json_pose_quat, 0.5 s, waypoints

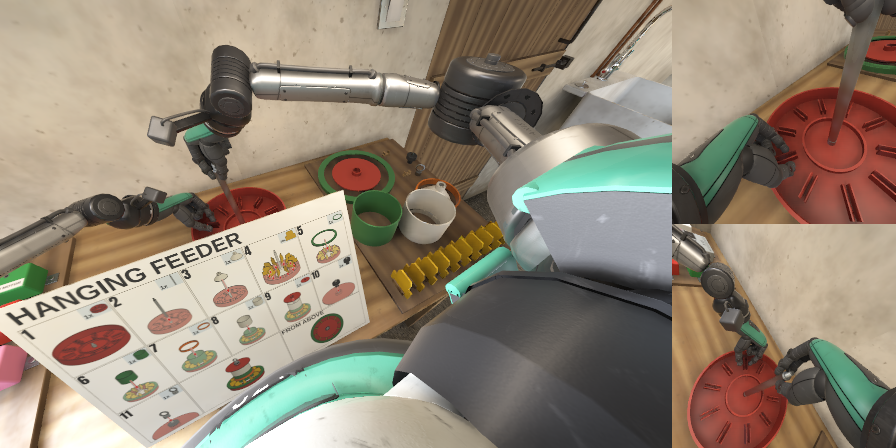R 523 -32 196, 2 2 -100, 89 46 3, 4, tips 14 41 124, 24 60 125, 6 61 124, -10 40 59, -21 40 54. L 568 46 27, -22 -36 -91, -88 48 2, 6, tips 15 -32 124, 16 -62 125, 6 -44 74, -10 -40 66, -22 -39 60. Base. Head -31 50. Camera 89 -40 516, 50 -33 -80, -52 -85 3
{"right": {"position": [0.523, -0.032, 0.196], "rotation": [0.005, 0.520, 0.854, 0.012], "gripper": 0.004, "thumb": [0.014, 0.041, 0.124], "index": [0.024, 0.060, 0.125], "middle": [0.006, 0.061, 0.124], "ring": [-0.010, 0.040, 0.059], "little": [-0.021, 0.040, 0.054]}, "left": {"position": [0.568, 0.046, 0.027], "rotation": [0.190, 0.498, -0.840, 0.102], "gripper": 0.006, "thumb": [0.015, -0.032, 0.124], "index": [0.016, -0.062, 0.125], "middle": [0.006, -0.044, 0.074], "ring": [-0.010, -0.040, 0.066], "little": [-0.022, -0.039, 0.060]}, "base": [0.000, 0.000, 0.000], "head": [-0.549, 0.878]}

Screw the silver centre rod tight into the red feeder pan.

{"right": {"position": [0.525, -0.029, 0.198], "rotation": [0.009, 0.846, 0.533, 0.010], "gripper": 0.000, "thumb": [0.018, 0.060, 0.116], "index": [0.022, 0.051, 0.121], "middle": [0.006, 0.054, 0.121], "ring": [-0.011, 0.042, 0.056], "little": [-0.021, 0.042, 0.051]}, "left": {"position": [0.568, 0.046, 0.028], "rotation": [0.190, 0.497, -0.840, 0.102], "gripper": 0.005, "index": [0.015, -0.061, 0.125], "little": [-0.021, -0.039, 0.060]}}
